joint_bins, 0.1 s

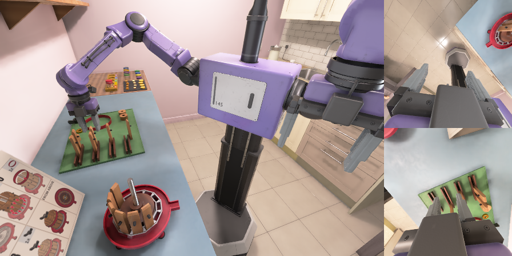R joints 160 50 -2 98 -31 -73 -20, 469 -460 1063, 0 1 -100, 72 -70 0, 40. L joints 152 61 60 113 -7 -130 96, 389 260 1267, 0 0 -100, 0 -100 0, 94. Torso joints 829. Base. Camera 710 216 1468, -68 -48 -56, -59 81 2

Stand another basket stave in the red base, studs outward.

130 138 125 120 123 124 113 109 128 128 128 128 128 128 128 255 128 128 128 128
